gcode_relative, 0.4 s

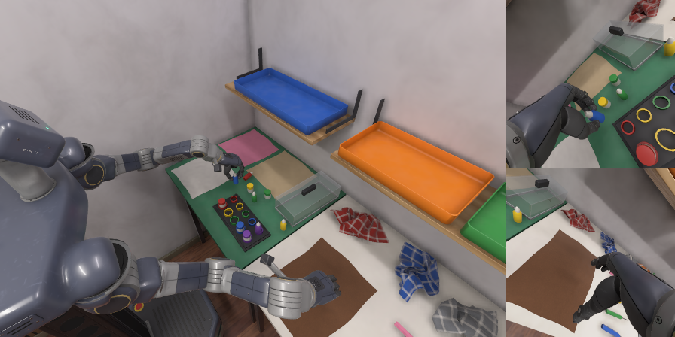R 479 -431 162, 0 0 -100, 100 0 0, 96, tips 15 -12 123, 21 106 124, 4 106 125, -13 107 122, -28 104 102. L 565 128 121, 0 2 -100, -99 14 0, 17, tips 16 -30 124, 24 -63 125, 6 -62 125, -10 -43 56, -22 -42 51. Base. Camera 233 -584 915, 37 62 -69, 82 -56 -6

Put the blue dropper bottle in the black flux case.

T1 G91 G1 X0.0 Y-0.3 Z-0.1
T2 G91 G1 X-9.3 Y-47.1 Z-0.1 A0.1 B-0.4 C-7.4 S2.4
